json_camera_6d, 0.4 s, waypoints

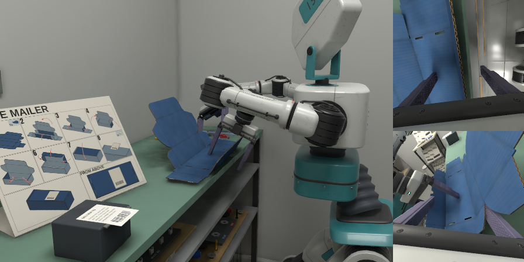R 59 -4 1513, -11 70 -70, -72 43 54, 128. L 111 109 1412, -36 88 32, 87 44 -23, 117. Base. Camera 1249, -1 -98 -20
{"right": {"position": [0.059, -0.004, 1.513], "rotation": [-0.686, -0.566, -0.456, -0.719, 0.434, 0.543], "gripper": 0.128}, "left": {"position": [0.111, 0.109, 1.412], "rotation": [0.344, -0.196, 0.918, 0.868, 0.440, -0.231], "gripper": 0.117}, "base": [0.000, 0.000, 0.000]}

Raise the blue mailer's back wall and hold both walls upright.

{"right": {"position": [0.085, -0.012, 1.504], "rotation": [-0.484, -0.656, -0.579, -0.871, 0.298, 0.391], "gripper": 0.128}, "left": {"position": [0.112, 0.120, 1.413], "rotation": [0.347, -0.194, 0.918, 0.884, 0.395, -0.251], "gripper": 0.116}, "base": [0.000, 0.000, 0.000]}
